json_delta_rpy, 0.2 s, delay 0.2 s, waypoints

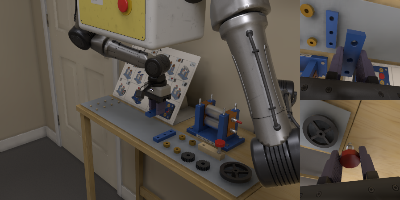R 273 -261 138, 0 1 -100, 50 -87 0, 34. L 249 191 108, 0 0 -100, 1 100 0, 26. Base. Camera -568 -680 668, 61 68 -40, 75 -67 1

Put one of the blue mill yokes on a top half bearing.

{"right": {"position": {"x": 0.1, "y": -0.1, "z": 0.4}, "rotation": {"roll": -0.4, "pitch": 0.3, "yaw": 0.0}, "grip": 0.00}, "left": {"position": {"x": 61.6, "y": -43.2, "z": 58.7}, "rotation": {"roll": 0.2, "pitch": 0.1, "yaw": 0.0}, "grip": 0.00}, "base": {"forward": -0.1, "left": 0.0, "turn_left": -0.1}}
